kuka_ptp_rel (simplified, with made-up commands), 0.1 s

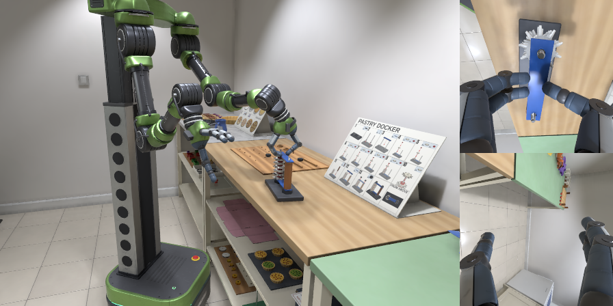R joints 35 9 121 0 -106 -1, 533 -537 227, 74 -50 -45, 37 -25 89, 126, tips 0 -75 146, 12 74 147, -12 74 147. L joints -38 49 50 -35 -80 -116, 661 -156 143, 1 -1 -100, 91 42 0, 16, tips 0 16 129, 12 -17 131, -12 -17 131. Torso joints 676. Base. Camera 823 -1360 482, -29 92 -26, 95 30 1

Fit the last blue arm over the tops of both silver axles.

L: PTP_REL {A1 0.02, A2 0.09, A3 0.07, A4 0.02, A5 -0.12, A6 -0.11}
L: GRIP(1.2)
L: SET_thumb({thumb_x 0.0, thumb_y 2.3, thumb_z 0.6})
L: SET_index({index_x 0.0, index_y -1.7, index_z 0.8})
L: SET_middle({middle_x 0.0, middle_y -1.7, middle_z 0.8})
